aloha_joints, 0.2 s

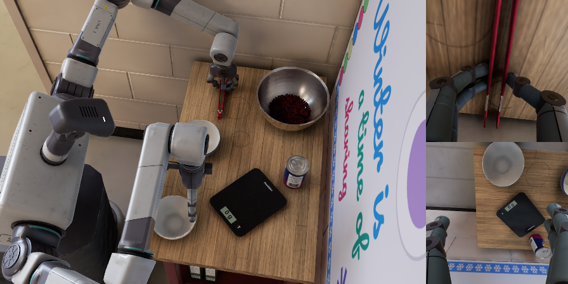R joints 153 31 -84 108 126 -102 -7, 560 -59 305, 0 0 -100, 0 100 0, 126, tips 0 -75 146, 12 74 147, -12 74 147. L joints 0 118 9 95 -74 69 -166, 611 494 19, 0 14 -99, -100 -1 0, 20, tips 0 19 145, 12 -17 147, -12 -19 146. Torso joints 23. Camera 644 -617 1474, -3 51 -86, 100 5 -1
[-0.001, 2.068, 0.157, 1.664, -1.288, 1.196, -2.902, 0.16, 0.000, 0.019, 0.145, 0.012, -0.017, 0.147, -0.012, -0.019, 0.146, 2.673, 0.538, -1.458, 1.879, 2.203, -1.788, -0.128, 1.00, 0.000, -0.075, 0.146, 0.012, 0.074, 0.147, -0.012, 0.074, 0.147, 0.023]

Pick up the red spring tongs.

[0.006, 2.070, 0.158, 1.667, -1.286, 1.202, -2.900, 0.06, 0.000, 0.017, 0.145, 0.012, -0.016, 0.146, -0.012, -0.018, 0.146, 2.673, 0.538, -1.458, 1.879, 2.203, -1.788, -0.128, 1.00, 0.000, -0.075, 0.146, 0.012, 0.074, 0.147, -0.012, 0.074, 0.147, 0.023]
